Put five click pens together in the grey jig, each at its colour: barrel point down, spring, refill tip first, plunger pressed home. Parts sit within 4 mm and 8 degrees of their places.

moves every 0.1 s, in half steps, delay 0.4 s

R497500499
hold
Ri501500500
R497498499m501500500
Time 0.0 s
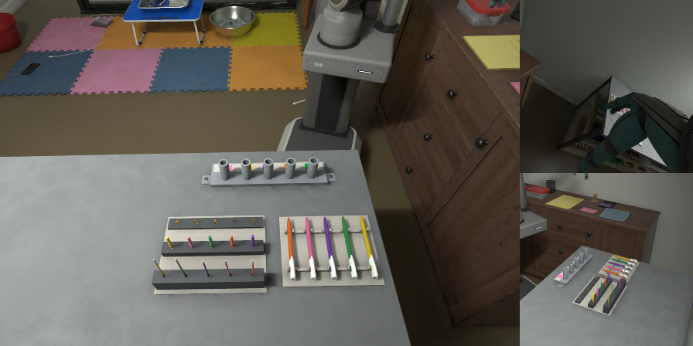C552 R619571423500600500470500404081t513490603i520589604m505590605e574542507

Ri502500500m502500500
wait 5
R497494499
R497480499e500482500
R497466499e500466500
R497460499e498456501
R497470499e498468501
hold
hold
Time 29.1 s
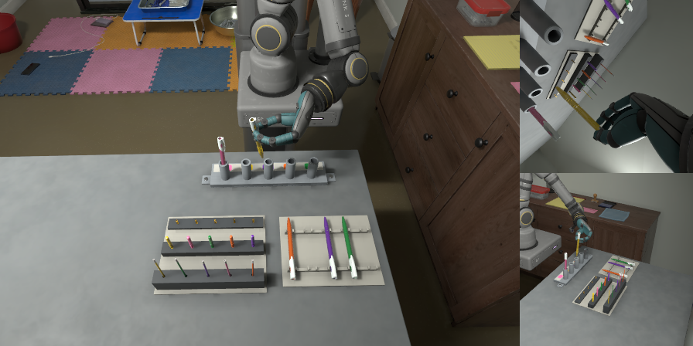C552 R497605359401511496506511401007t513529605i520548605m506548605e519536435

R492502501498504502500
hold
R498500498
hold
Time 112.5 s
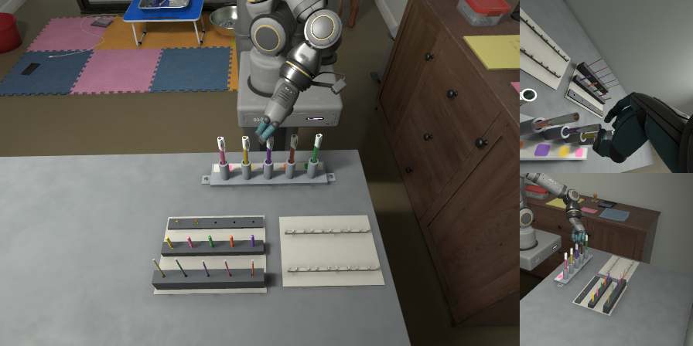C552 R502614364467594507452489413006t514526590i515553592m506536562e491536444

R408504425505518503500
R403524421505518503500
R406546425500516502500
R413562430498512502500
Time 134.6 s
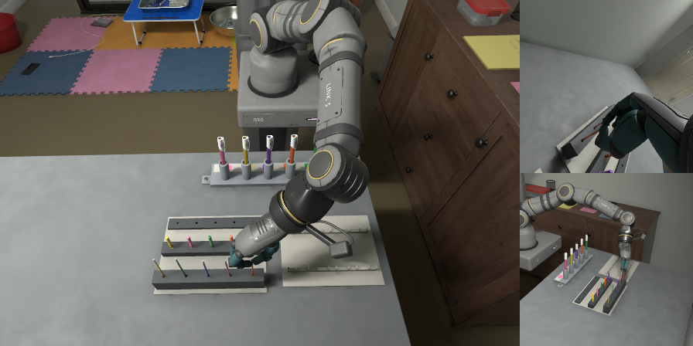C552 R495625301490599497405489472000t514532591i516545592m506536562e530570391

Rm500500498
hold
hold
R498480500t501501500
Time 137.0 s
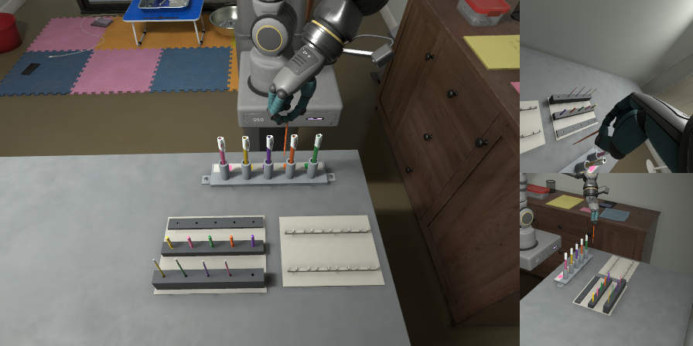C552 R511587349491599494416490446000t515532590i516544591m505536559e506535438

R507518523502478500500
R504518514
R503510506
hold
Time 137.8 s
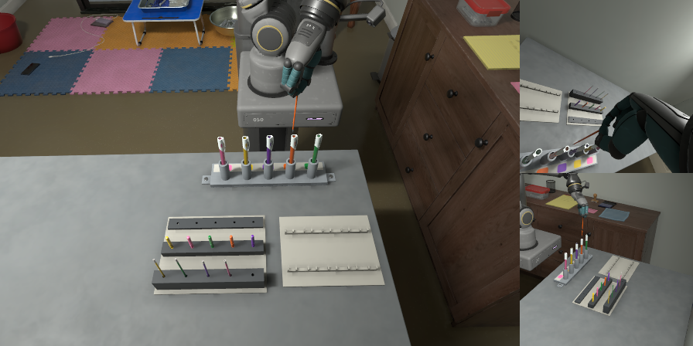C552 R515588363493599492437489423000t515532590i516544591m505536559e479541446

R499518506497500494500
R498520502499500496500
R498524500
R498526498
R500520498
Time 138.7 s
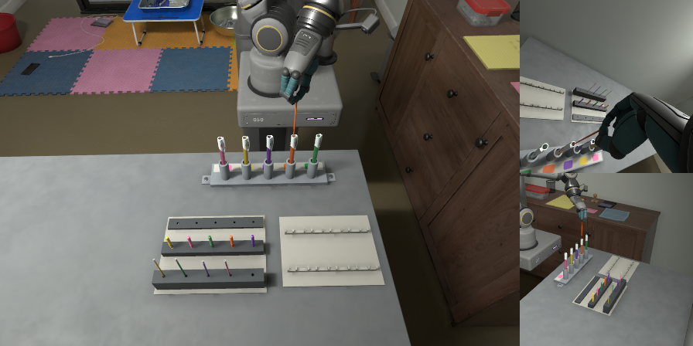C552 R515593364496600491437491423000t515532590i516544591m505536559e478542447

hold
hold
R499500496
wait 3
R498526500e499500494
R498554498e503498491
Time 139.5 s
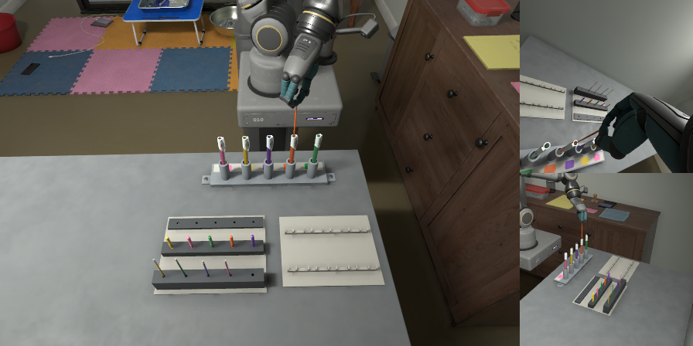C552 R515594364496600491437491423000t515532590i516544591m505536559e478541447

R498576498
R498578498
R498570498
R498560500
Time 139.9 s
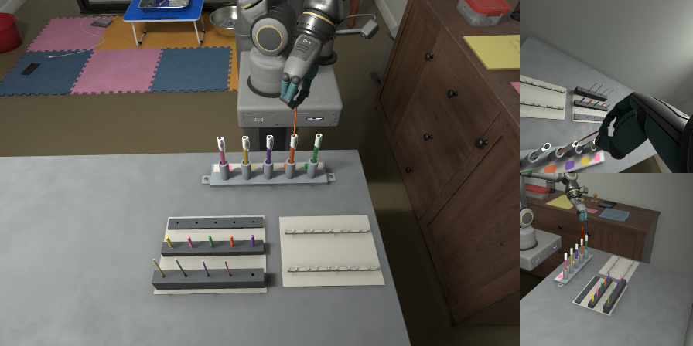C552 R515595364496600491437491423000t515532590i516544591m505536559e478541446

R500542498
R500526498
R500512498
hold
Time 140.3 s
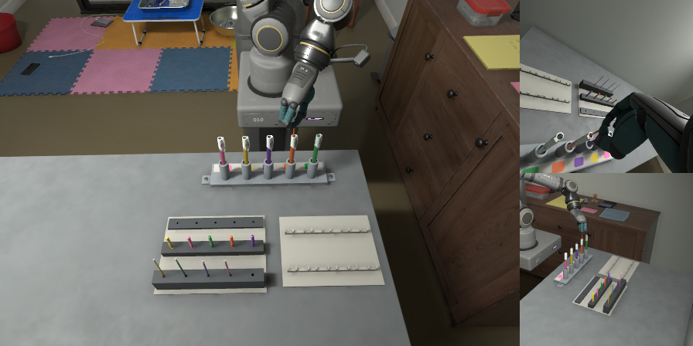C552 R515609363496600491437491423000t515532590i516544591m505536559e482540445

hold
hold
Ri500499500
Rt501500500i500499500
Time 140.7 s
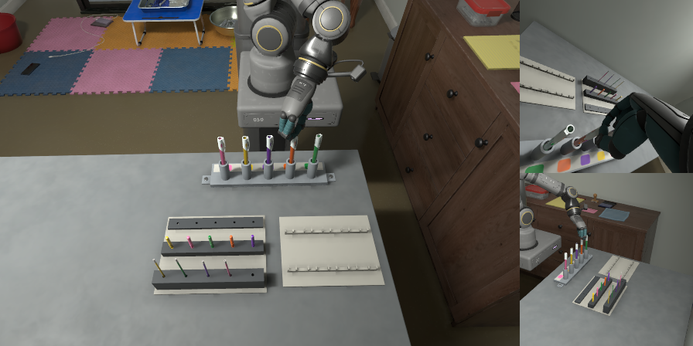C552 R515615363496600491436491423000t515532590i516544591m505536559e485538444

Rt500499500i500501500
Rt500498500i500502500
Rt500497500i500503500
Rt500497500i500503500
Rt500495500i499507500m500500501
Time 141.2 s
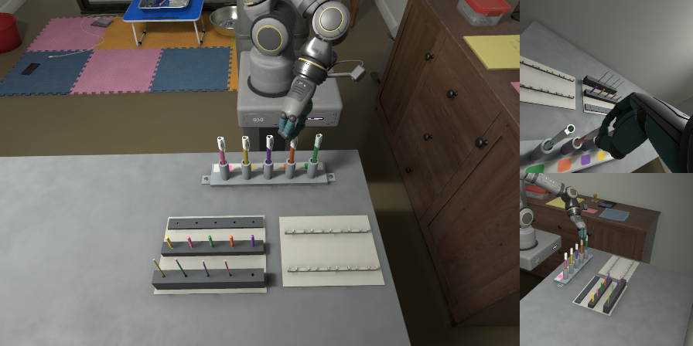C552 R515615363496600491437491423000t515532590i516544592m505536559e485538444

Rm500500502
hold
Rm500500502
hold
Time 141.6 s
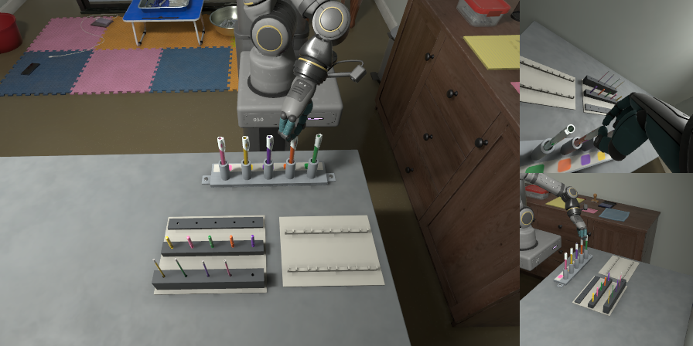C552 R515615363496600491437491423000t515529590i516547592m505536559e485538444

Rm500500501
R498490498e490504498
R495470495500502500500e482508501
R486462474500508500500e499500496
R469468440500518500500e544486481
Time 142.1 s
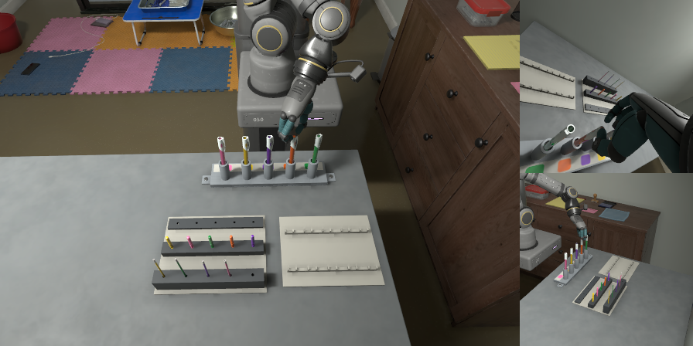C552 R515615363496600491437491423006t515526590i515553592m505536562e485538444

R457484411502526502500e592474466
R451496400502530502500
R448498396500530502500
R445496391496532503500e703516436
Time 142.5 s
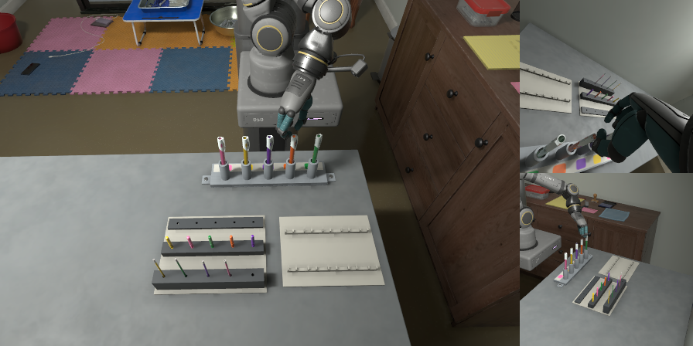C552 R514610361496600491434491425007t515525590i515553592m505536562e483539444

R442496383496532503500
R440506382498534502500
R438512380500532502500
R440512382500534502500
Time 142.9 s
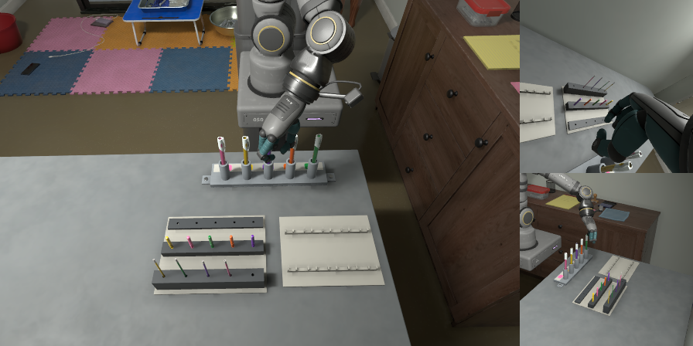C552 R505609344494600494422492438007t515525590i515553592m505536562e506535437

R441514387500532500500
R447526401500528500500
R456538420500520500500
R470550446498512500500
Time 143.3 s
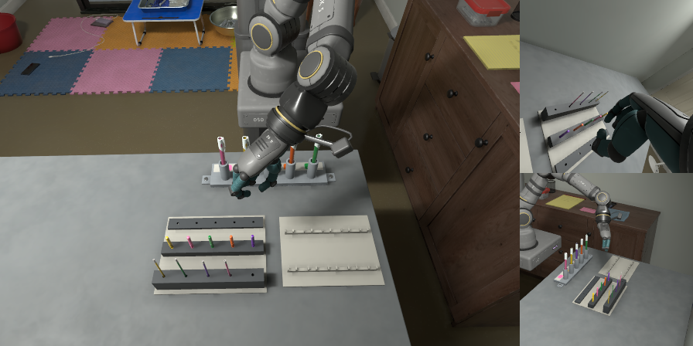C552 R495609323491599495411489456007t515525590i515553592m505536562e531545418

R481550468498506498500
R490534485
R495516493
hold
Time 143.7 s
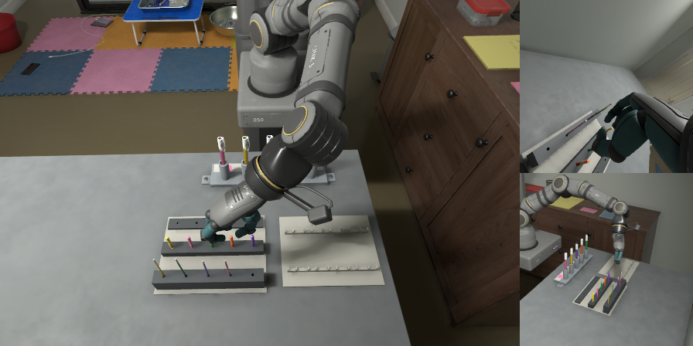C552 R485615305489599497405489472007t515525590i515553592m505536562e528564393

hold
hold
hold
hold
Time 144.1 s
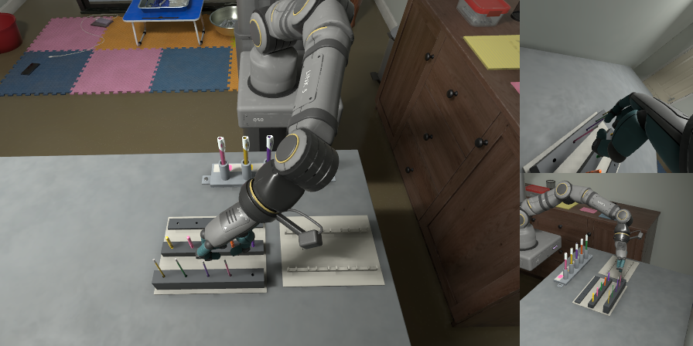C552 R484619302490599497404489473007t515525590i515553592m505536562e527567391

R498500502
R497500505
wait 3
R497510494
R494522489
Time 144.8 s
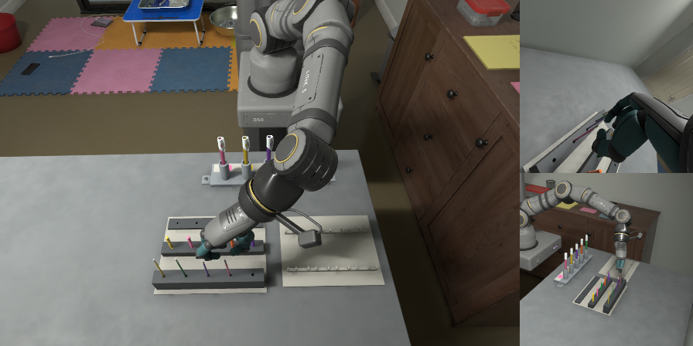C552 R484620303490599496404489473007t515525590i515553592m505536562e527567391

R494528489
R497526494
R500516500
R500510500500500502500
R498504500
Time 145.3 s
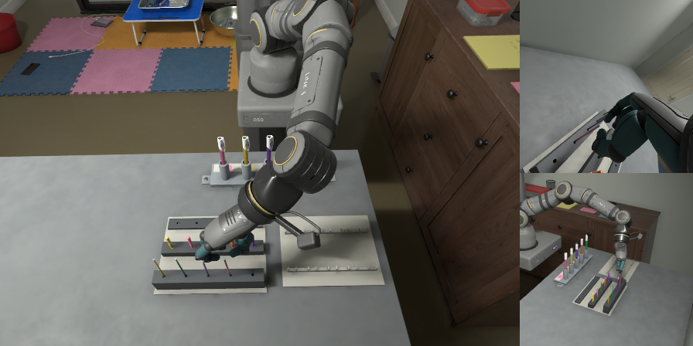C552 R484621302490599496404489473007t515525590i515553592m505536562e526568390

hold
hold
hold
Rt500505500i501495500
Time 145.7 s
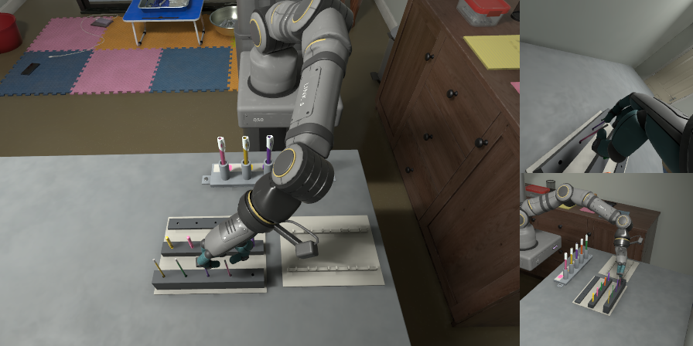C552 R484625301490599497404489472007t515525590i515553592m505536562e527570389

hold
Ri501495500
Ri500495500
Rt500502500i500495500
Ri500495499
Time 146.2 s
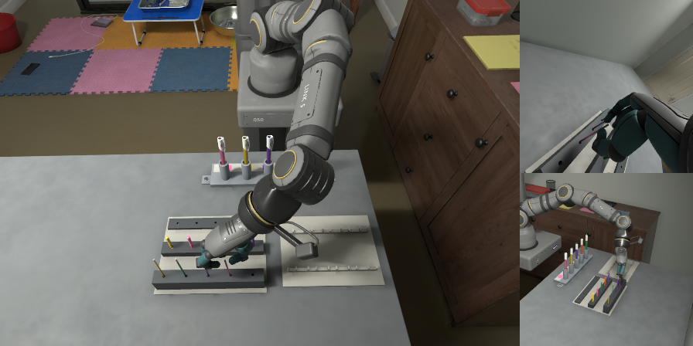C552 R484625301489599497405489473004t515527590i515551592m505536562e527570389

Rt500503500
Rt500499500i500499500
Rt500501499i500499499m500500499
Rt500500499m500500498
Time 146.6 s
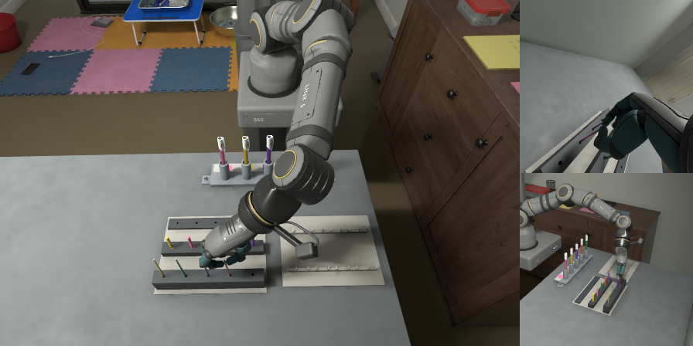C552 R484625301489599497405489473000t515531590i516545592m505536562e527570389

Rt500502499i500498499
hold
Rm500500499
hold
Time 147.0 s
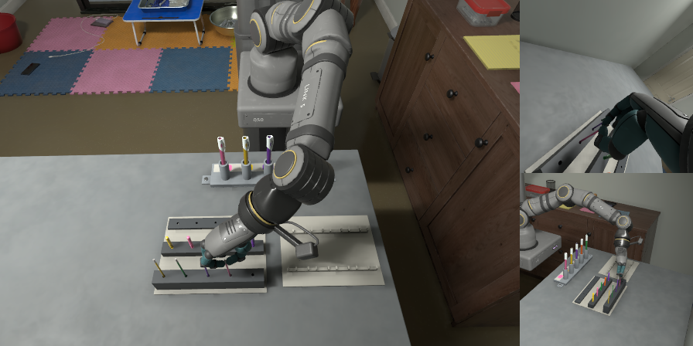C552 R484625301489599497405489473000t515531590i516544592m505536561e527570389

hold
R498482500
R498464500
R498446500
R500438502
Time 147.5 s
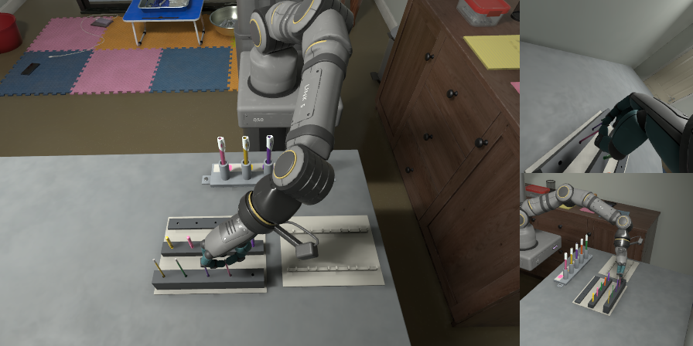C552 R484625301489599497405489473000t515531590i516544592m505536560e527570389

R499434504
R498434510500498500500
R493438535500494500500
R493442562500490500500
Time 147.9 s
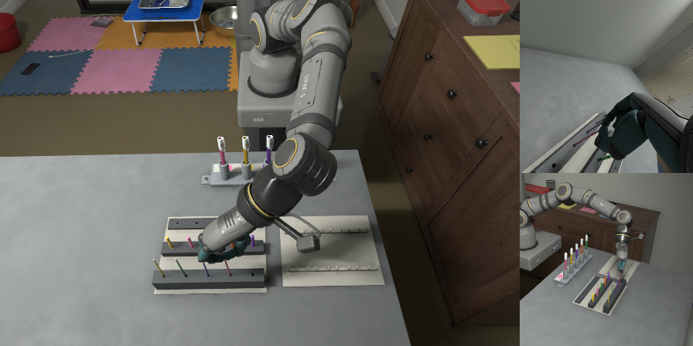C552 R484619301489599497405489472000t515531590i516544592m505536559e526568390

R491446588500486500500
R489448603500484500500
R486450611502482500500
R486450611502482500500
